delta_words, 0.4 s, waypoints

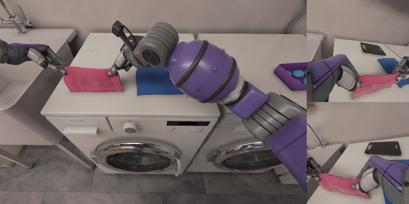R -135 298 373, -71 70 -8, 3 14 99, 0, tips 17 39 125, 16 54 126, 6 45 62, -10 43 56. L -294 298 381, 70 70 -13, -5 -14 -99, 0, tips 16 -39 125, 16 -55 126, 6 -45 63, -10 -43 55. Camera 386, 0 77 63, 100 0 0

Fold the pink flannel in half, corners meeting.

R right 2 down 29 away 41 tipnear 8t505545472i511454468m500500500r500499500 L right 2 down 29 away 41 tipnear 8 tipleft 1 open 1t505456473i510544469m500500500r500501501
